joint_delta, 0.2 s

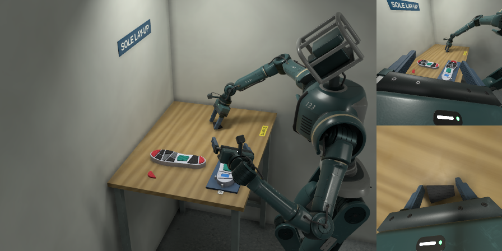R joints 85 78 -114 77 -71 37 -27, 481 -530 19, 42 13 -90, 28 -96 0, 77. L joints 23 45 5 109 -55 75 -66, 427 207 341, 18 -98 -7, -94 -15 -31, 110. Torso joints 413. Base. Camera 484 1578 1179, 6 -87 -49, -100 -5 -4

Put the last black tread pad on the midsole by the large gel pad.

R501500499502495498509485
